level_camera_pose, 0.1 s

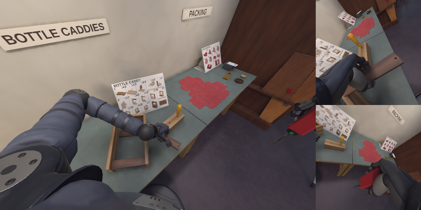R 480 294 193, 0 100 0, -15 0 99, 32, tips -6 22 121, 22 66 124, 6 72 125, -12 76 122, -27 68 109. L 36 603 296, 8 100 -3, -56 2 -83, 39, tips 15 -20 124, 21 -74 125, 4 -74 125, -13 -74 122, -28 -70 110. Base. Head 20 47. Camera 730, 0 73 68, 100 0 0
R620573298500600500485500599032t500500500i500500500m500500500r500500500l500500500 L509651324508600497444502417039t500500500i500500500m500500500r500500500l500500500 B500500500 E500500

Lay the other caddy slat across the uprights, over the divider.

R620573298500600500485500599017t513533492i498484495m500488495r500495499 L505647327505600500450503414024t501472492i500517496m500508498r500504500
